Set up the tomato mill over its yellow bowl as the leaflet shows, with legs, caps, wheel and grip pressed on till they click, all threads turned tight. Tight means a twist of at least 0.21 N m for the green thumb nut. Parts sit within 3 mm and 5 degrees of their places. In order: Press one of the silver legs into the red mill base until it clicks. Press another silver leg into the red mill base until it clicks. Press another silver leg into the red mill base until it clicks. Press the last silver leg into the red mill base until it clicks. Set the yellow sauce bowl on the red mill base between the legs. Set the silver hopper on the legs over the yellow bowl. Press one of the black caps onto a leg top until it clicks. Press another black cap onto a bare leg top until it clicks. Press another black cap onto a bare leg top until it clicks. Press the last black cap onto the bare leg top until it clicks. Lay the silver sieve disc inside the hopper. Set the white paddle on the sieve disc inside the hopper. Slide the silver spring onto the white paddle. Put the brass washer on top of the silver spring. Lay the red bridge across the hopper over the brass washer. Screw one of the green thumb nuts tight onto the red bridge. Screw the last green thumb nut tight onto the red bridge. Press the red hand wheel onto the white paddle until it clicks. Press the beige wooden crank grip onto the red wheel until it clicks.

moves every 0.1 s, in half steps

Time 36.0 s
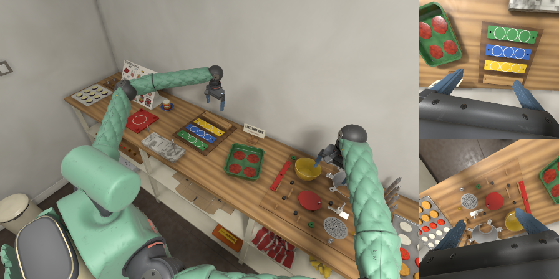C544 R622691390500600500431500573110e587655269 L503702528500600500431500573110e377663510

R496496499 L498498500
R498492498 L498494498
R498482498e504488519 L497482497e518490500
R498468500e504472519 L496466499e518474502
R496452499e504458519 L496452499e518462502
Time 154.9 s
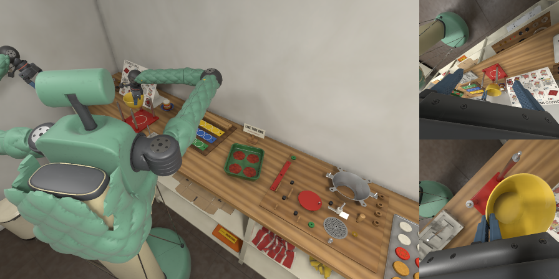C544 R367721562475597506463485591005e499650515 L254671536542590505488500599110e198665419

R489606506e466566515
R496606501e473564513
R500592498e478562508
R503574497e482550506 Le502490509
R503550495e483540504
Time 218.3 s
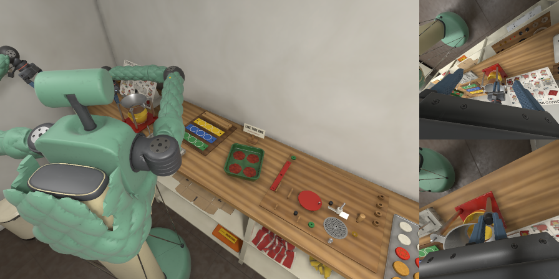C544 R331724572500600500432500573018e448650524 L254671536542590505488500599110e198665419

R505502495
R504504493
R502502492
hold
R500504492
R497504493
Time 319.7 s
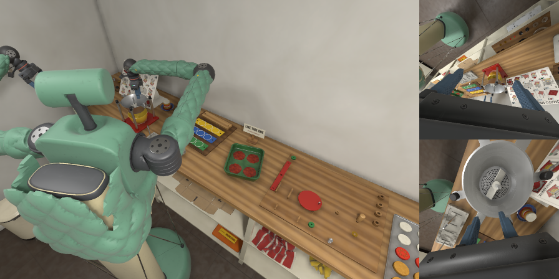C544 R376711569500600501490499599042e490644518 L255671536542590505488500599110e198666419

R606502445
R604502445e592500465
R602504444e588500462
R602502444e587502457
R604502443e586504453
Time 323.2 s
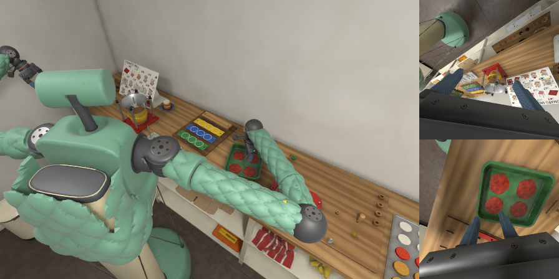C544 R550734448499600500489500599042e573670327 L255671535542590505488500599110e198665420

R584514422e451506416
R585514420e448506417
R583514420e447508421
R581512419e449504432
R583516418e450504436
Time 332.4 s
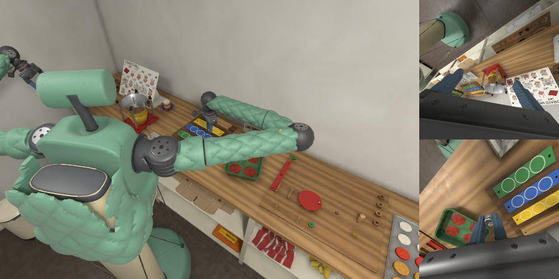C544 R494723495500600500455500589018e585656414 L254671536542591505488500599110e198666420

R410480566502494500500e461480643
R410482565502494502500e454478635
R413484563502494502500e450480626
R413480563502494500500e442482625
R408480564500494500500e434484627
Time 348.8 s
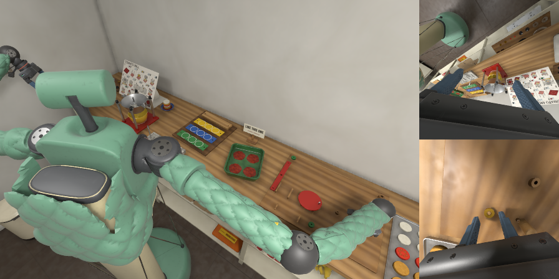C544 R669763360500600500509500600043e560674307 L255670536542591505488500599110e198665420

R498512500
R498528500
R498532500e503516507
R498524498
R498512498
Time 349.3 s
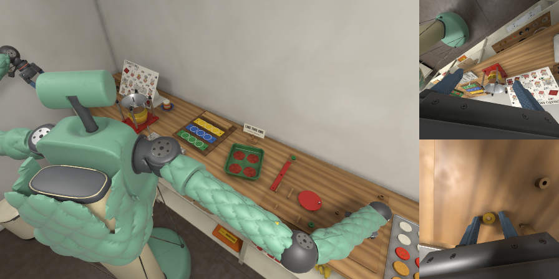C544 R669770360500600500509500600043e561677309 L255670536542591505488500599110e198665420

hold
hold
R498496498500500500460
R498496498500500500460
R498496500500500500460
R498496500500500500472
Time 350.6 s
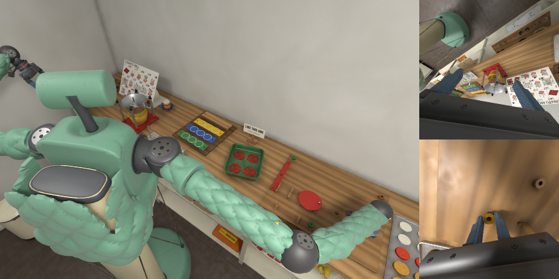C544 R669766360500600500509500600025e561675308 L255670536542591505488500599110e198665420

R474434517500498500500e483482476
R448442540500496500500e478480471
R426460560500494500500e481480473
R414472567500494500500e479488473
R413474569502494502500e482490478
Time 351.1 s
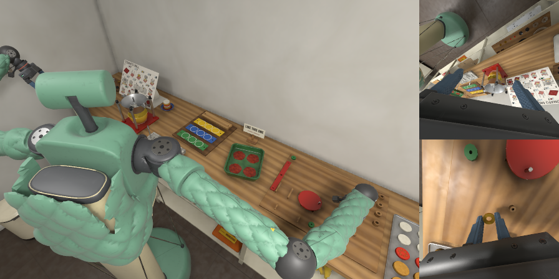C544 R655755371501600499505501600025e555670301 L255671535542591505488500599110e198665420

R413472569502492502500e485490483
R411474571502492502500e490488488
R413474569502492500500e492490490
R413474569502492500500e493494492
R413472569500494502500e498492498
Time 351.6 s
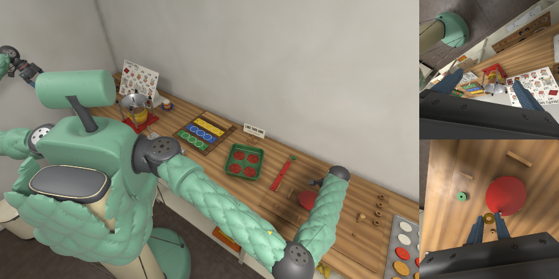C544 R632748390501600500498500600025e552668297 L255670536542591505488500599110e198665420

R411474569500494502500e503492503
R413476569500492500500e505498505
R414474567502492500500e507498508
R414474567502494502500e513494515
R412474567502494502500e515492516
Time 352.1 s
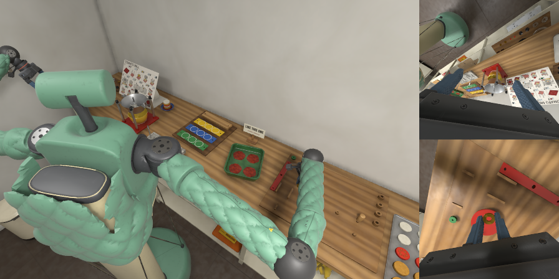C544 R607741411500600500492500600025e553666298 L255671536542591505488500599110e198665420

R412474567500492502500e518498520 Le500502502
R412476565500492500500e521500525
R412478567502494500500e524498530
R412486565500494502500e531498537
R412484567500492502500e534504542
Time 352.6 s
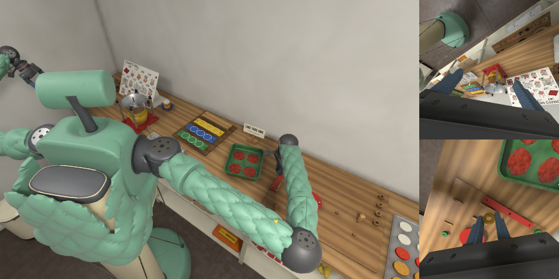C544 R583736429500600500485501599025e559665305 L255671536542590505488500599110e198666420

R412484565500492500500e536504551
R412482565502494500500e537498555
R410484565502494502500e540496560
R411482563502492502500e541498566
R411484563500492500500e544498579
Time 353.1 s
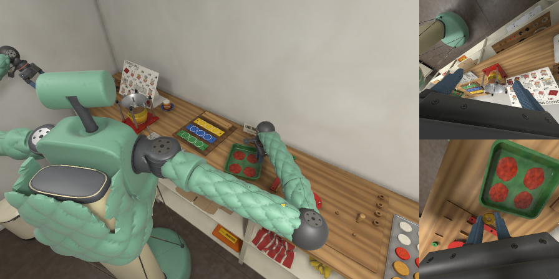C544 R562732445500600500479500598025e569665320 L255671536542591505488500599110e198666420

R410484565500492500500e546498590
R410484565500492500500e546500592
R411484563500492502500
R409482562502494502500
R408484564502494500500
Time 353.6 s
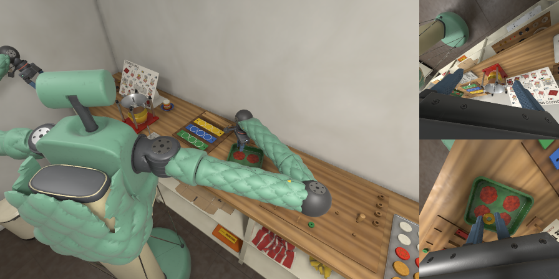C544 R535728464500600500472500596025e581664345 L255671536542591505488500599110e198666420

R411484563500492500500
R409484562500492500500
R409484562502494502500
R407484562502494502500
R409484560500492500500
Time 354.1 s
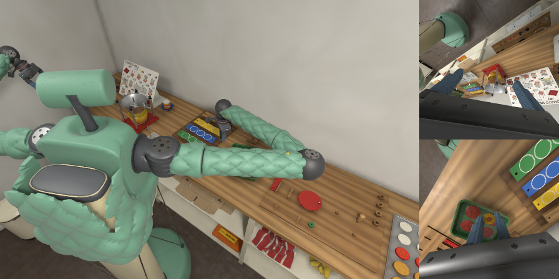C544 R513725480500600500467500594025e588662379 L254671536542591505488500599110e198666420

R409482560500492500500e501486646 Le500498508
R407482562500492500500e494482650
R409482560502494500500e483480646
R409484560502494502500
R407482560500492502500
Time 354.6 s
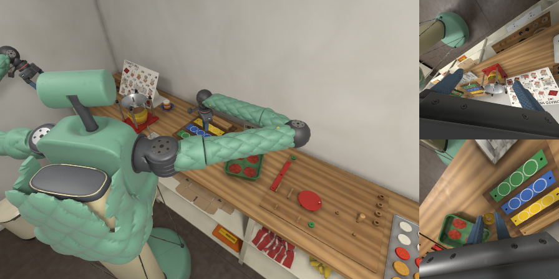C544 R486720499500600500460500592025e585658416 L254671536542590505488500599110e198666420

R409484560500492500500
R412484559502492500500e453484633
R410484558502492502500 Le500490508
R410482558502494502500
R408482558500494500500
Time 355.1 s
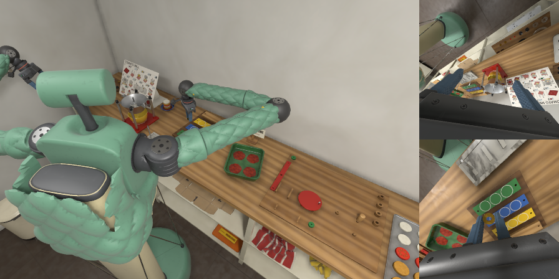C544 R461716515500600500454500589025e573653451 L254671536542590505488500599110e198666419

R410484556500492500500
R407482560502492500500
R408486558502494500500e425492602
R408486558502494500500e415488600
R408488556502494500500e412492594
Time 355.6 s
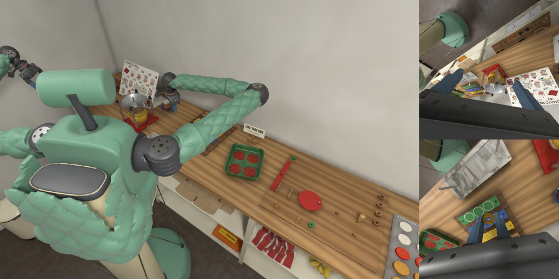C544 R436713532501600500448500586025e553650478 L254671536542590505488500599110e198666419

R406490557502492502500e407496590
R406490557500492502500
R408492556500492500500
R406494555502492500500
R406492555502494500500
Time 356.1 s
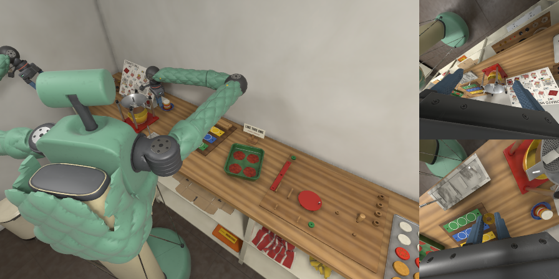C544 R410712548500600500442501582025e530649499 L254671536542590505488500599110e198666419

R407492553502494500500e401500562
R407492553502492500500e398500558
R407492553502492502500e392502554
R407492553502494502500
R406492555502494500500
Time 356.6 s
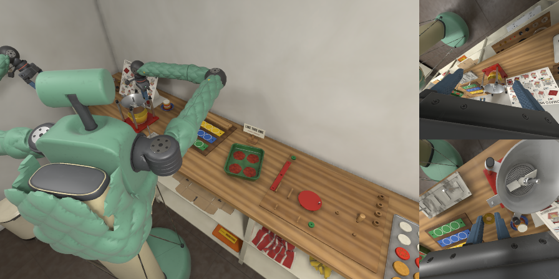C544 R384710563500600500437500578025e504649513 L254671536542590505488500599110e198666419

R407494553502492500500
R407494553502492500500
R409496552502494500500
R426506541502494500500
R447518529
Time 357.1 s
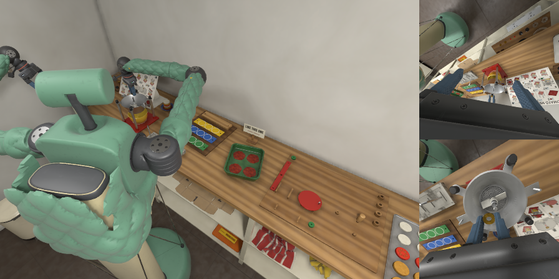C544 R361711576500600500433500574025e478650521 L254671536542590505488500599110e198666419

R472522516
R493518505
R502510498
hold
hold
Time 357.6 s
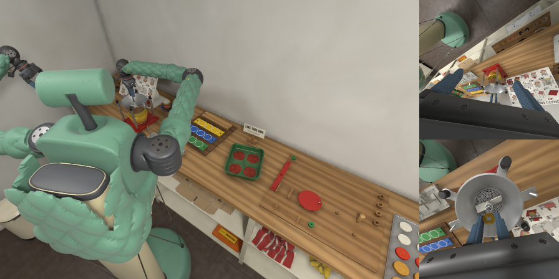C544 R359715578500600500433500574025e473653522 L255671536542591505488500599110e198666419

hold
hold
hold
R505498497
R507498497
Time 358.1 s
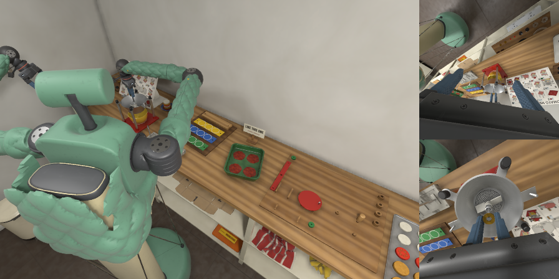C544 R359715578500600500433500574025e473653522 L254671536542590505488500599110e198666419

hold
hold
hold
R502498498
R502502498
R503508497
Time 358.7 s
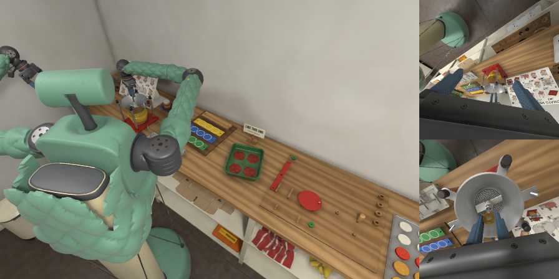C544 R359716578500600500433500574025e474653522 L254671536542590505488500599110e198666419

R503510497
R502508498
R502508498500498500500
R503508497
R503508497500500500500
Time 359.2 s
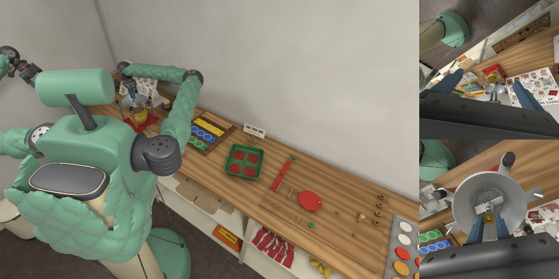C544 R359719578500600500432500573025e474655522 L254671536542590505488500599110e198666419

R502506498
R500508498
R501508496
R503508497
R503508497
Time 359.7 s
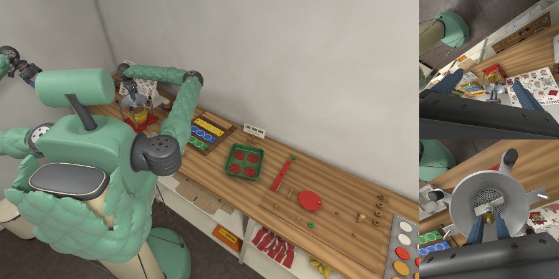C544 R359722578500600500432500573025e473656522 L254671536542590505488500599110e198666419

R502508498
R500508498
R501508496
R501508496
R503508497
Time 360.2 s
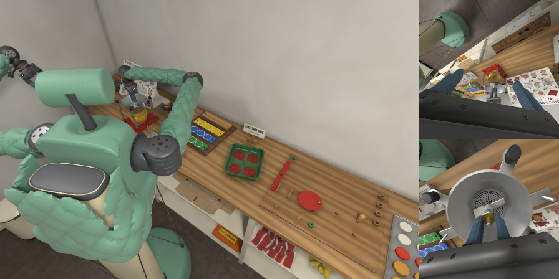C544 R359725578500600500432500573025e473658522 L254671536542590505488500599110e198666419

R503508497
R502508498
R502504498
hold
hold
R503500497500500500519
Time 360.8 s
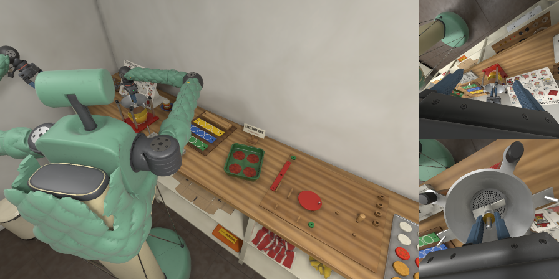C544 R359727578500600500432500573025e473659522 L254671536542590505488500599110e198666419

hold
hold
hold
hold
hold
hold
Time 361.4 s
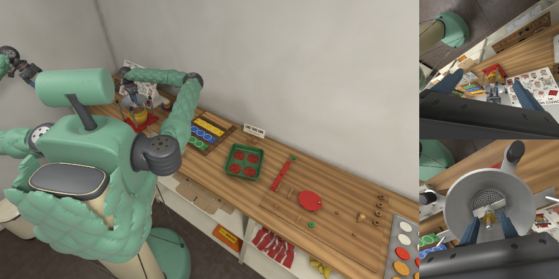C544 R359728578500600500432500573044e473659522 L254671536542590505488500599110e198666419

R500480498
R500462498
R500438498
R505422495
R524418485
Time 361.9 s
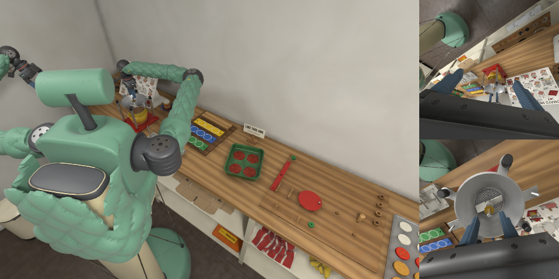C544 R360714578500600500432500573044e474653522 L254671536542590505488500599110e198666419

R547432471
R576460459500498500500
R595488451e580494480
R604506445500498500500e587502476
R602508444498498500500e590506470
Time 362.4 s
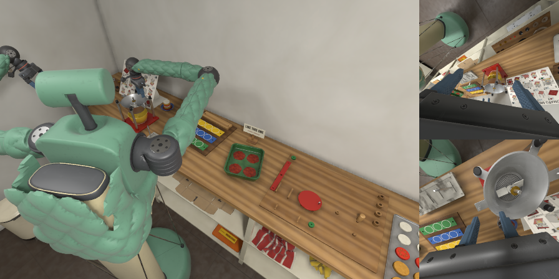C544 R381708566500600501431500572044e495648516 L255671536542590505488500599110e198666419

R600508444498496500500
R598506443
R598506443
R600506444500498500500
R602508444
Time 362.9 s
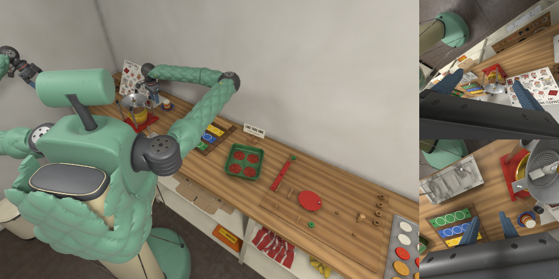C544 R407710552500600501429499571044e522649504 L254671536542590505488500599110e198666419

R604512445498498500500e586512445
R602514444498498500500e578510443
R600514446498498500500e577510439
R600516444498498500500e576514434
R598516445500496500500e577516429
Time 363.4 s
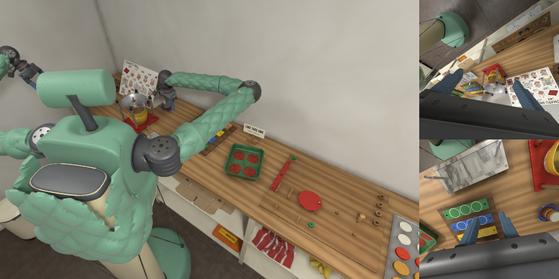C544 R434715538500600500428500569044e546652486 L254671536542590505488500599110e198666419

R600518444e574518424
R600520446500498500500e571516419
R602520444498498500500e570516413
R598520445498498500500e564518412
R597518447500498500500e558514410 Le499488512
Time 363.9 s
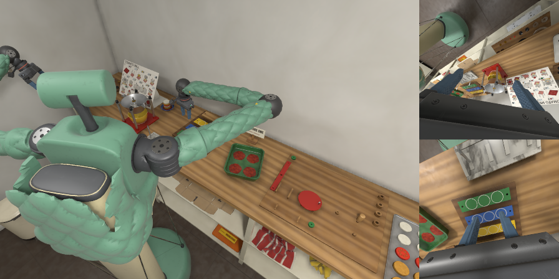C544 R460721524500600500426500568044e567655461 L255671536542590505488500599110e198666419

R597520447500498500500e556514404
R598520445500498500500e550512400
R598522445
R597518447500498498500
R598522445
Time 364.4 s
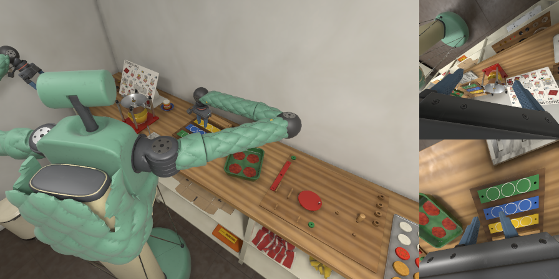C544 R486727510500600501425500566044e581659432 L254671536542590505488500599110e198666419

R602522444498498500500
R600520446498496500500e526508389
R600520446e522502390
R598520445500498500500
R600522446500498500500
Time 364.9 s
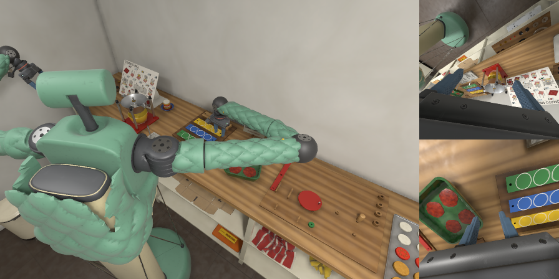C544 R512733496500600500423500564044e587662399 L254671536542590505488500599110e198665419

R600520446
R597520447500498500500
R600522446
R598522445500498498500
R600522446500498498500
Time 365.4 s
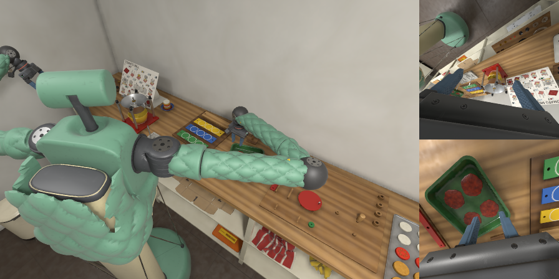C544 R536738483500600500422500563044e586663369 L255671536542590505488500599110e198665419

R595524447500496500500e483502419
R595524447e482508424
R600524446500498500500
R597524447
R595526447500498498500
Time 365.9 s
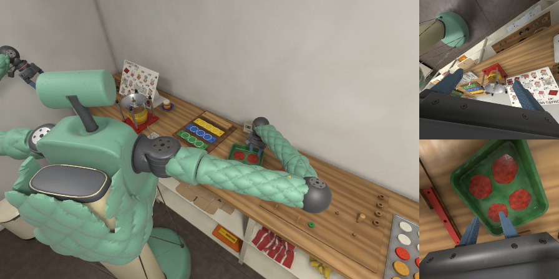C544 R561745469499600500421499561044e581663348 L255671536542590505488500599110e198665420

R595526449500498498500
R597528447500498500500e483500457
R598528445500498500500e484506462
R593530447e487500466
R591534450500498498500e490500479
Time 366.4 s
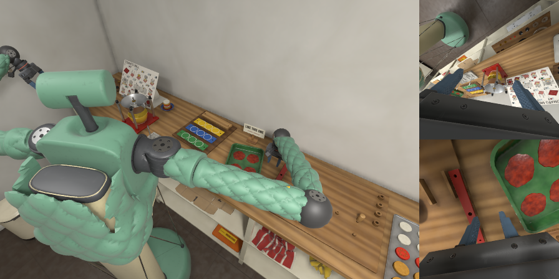C544 R587753455499600500420499560044e577663335 L255671536542590505488500599110e198665420

R574536459
R561534466500498498500
R540526478
R523516487
R508506493
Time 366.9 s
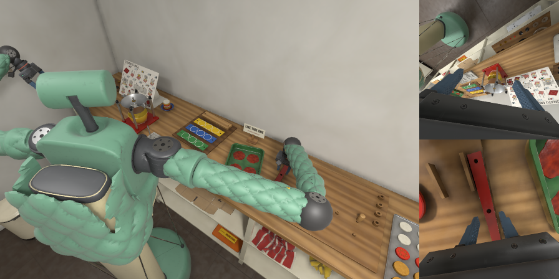C544 R601761448500600500419500559044e576662333 L255671536542591505488500599110e198665420

R501500496500500500500
hold
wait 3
R498498500
R496498499
hold
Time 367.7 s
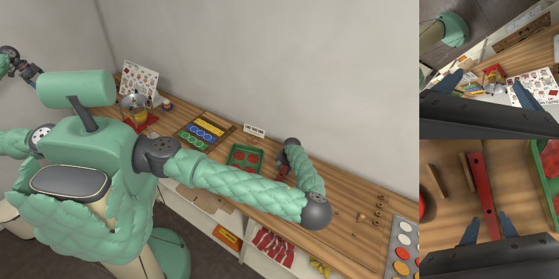C544 R601762448500600500419500559044e576662333 L255671536542591505488500599110e198665420

hold
hold
R498510498
R498522498
R500532498
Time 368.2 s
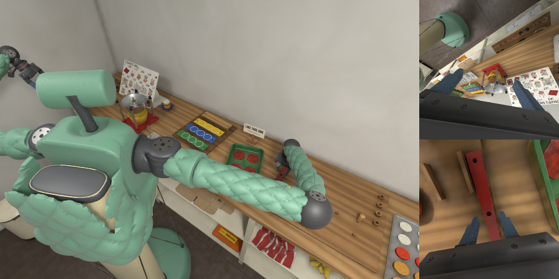C544 R601764448500600500419500559044e576662334 L255671536542591505488500599110e198665420

R500536498e506506520
R500530500e507506516
R498518498e505502513
R498506498e503500507
R498500498e503502507
